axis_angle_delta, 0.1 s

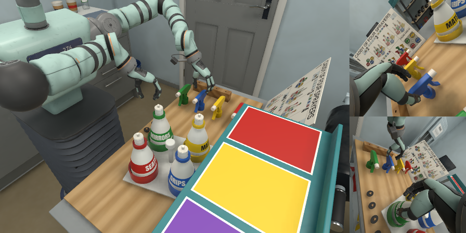R 368 128 186, 0 -1 -100, 85 53 -1, 32, tips 13 17 104, 20 62 105, 5 62 105. L 454 362 120, 0 0 -100, -100 0 0, 45, tips 12 -11 105, 20 -68 106, 6 -68 105. Base. Camera 792 -306 607, -44 61 -66, 82 57 -2

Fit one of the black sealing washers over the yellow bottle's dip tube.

right position: -1.0 4.1 -3.3; rotation: 0.21 0.03 0.98 2.3; gripper: 3.1; thumb: 0.0 0.1 0.0; index: 0.0 0.0 0.0
left position: 0.0 -0.1 0.1; rotation: -0.58 -0.54 0.62 0.1; gripper: 4.4; thumb: 0.0 -0.1 0.0; index: 0.0 0.1 0.0; middle: 0.0 0.0 0.0
base: 0.0 0.0 0.0
